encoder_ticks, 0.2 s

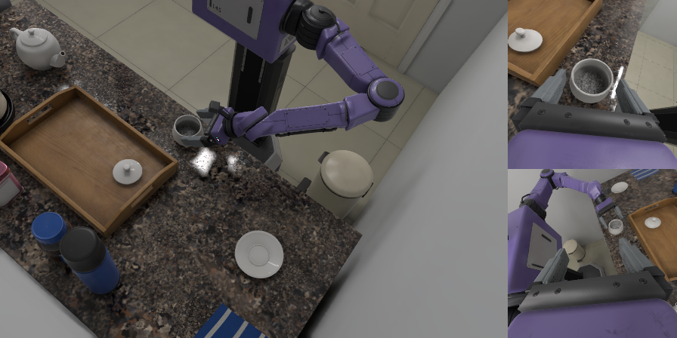R joints 142 80 75 121 130 84 -55, 352 -156 348, 2 84 -54, 98 -11 -14, 94. L joints 92 76 77 122 114 41 -61, 464 139 70, 23 -79 -57, -96 -28 0, 94. Torso joints 744. Camera 982 571 1029, -47 -20 -86, -59 79 14
3662,2961,2896,3429,3532,3000,1422,94,3098,2916,2925,3440,3341,2518,1353,94,744

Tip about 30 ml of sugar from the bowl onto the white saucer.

3662,2962,2896,3430,3532,3000,1423,94,3062,2862,2901,3419,3332,2444,1375,94,744
